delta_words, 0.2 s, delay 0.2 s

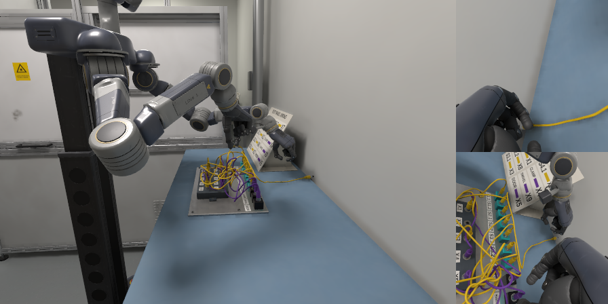R 16 185 784, 0 100 0, 54 0 84, 10, tips 15 29 124, 15 64 126, 6 43 74, -10 40 66, -21 39 59. L 238 322 1021, 15 97 19, -76 -2 65, 6, tips 17 -32 106, 18 -63 107, 6 -43 74, -10 -40 66, -21 -39 59. Base. Camera 405, 0 26 96, 100 1 0

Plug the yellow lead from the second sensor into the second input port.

R right 0 open 1t500500500i500501500m500500499r500500500l500500500 L right 29 down 34 near 24 cw 1 tipright 2 close 1t500500500i500500500m500500500r500500500l500500500
